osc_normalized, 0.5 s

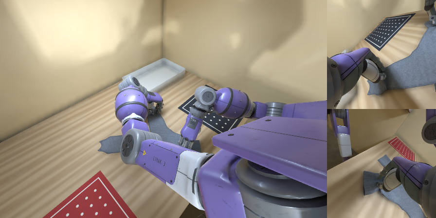R 344 91 27, 1 -1 -100, -59 81 -1, 9, tips 15 37 124, 22 60 126, 3 61 125, -14 65 124. L 576 167 26, 0 -1 -100, -12 99 -1, 10, tips 15 -36 123, 21 -59 126, 5 -63 126, -14 -66 124. Base. Camera 80 335 596, 63 -27 -72, -38 -93 2

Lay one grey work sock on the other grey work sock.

[0.000, 0.000, 0.000, 0.000, 0.000, 0.000, 0.19, -0.001, -0.026, -0.001, -0.004, 0.020, -0.006, 0.005, 0.032, -0.001, 0.000, 0.000, 0.000, -0.002, -0.002, 0.001, 0.000, 0.000, 0.000, 0.20, -0.003, 0.025, 0.001, 0.001, -0.029, -0.008, -0.004, -0.024, -0.007, 0.005, -0.019, -0.011, 0.000, 0.000, 0.000]
